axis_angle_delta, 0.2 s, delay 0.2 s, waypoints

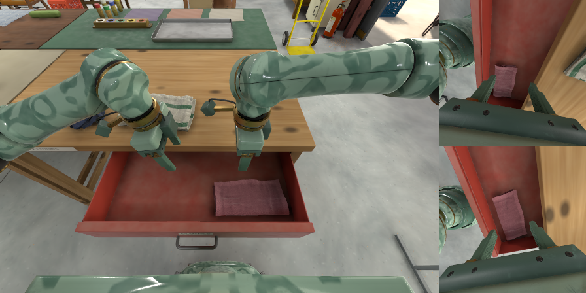R 410 -57 920, 0 2 -100, 100 -1 0, 70. L 409 119 923, -1 -20 -98, 100 -1 0, 70. Base. Head 0 54. Camera 171 -1 1287, 58 0 -81, 0 -100 0

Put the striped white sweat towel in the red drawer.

right position: 0.0 0.0 -0.1; rotation: -0.31 -0.45 0.84 0.2
left position: 0.0 0.1 0.0; rotation: 0.24 0.17 0.96 0.4
base: 0.1 5.3 0.0
head: 0.9 0.0
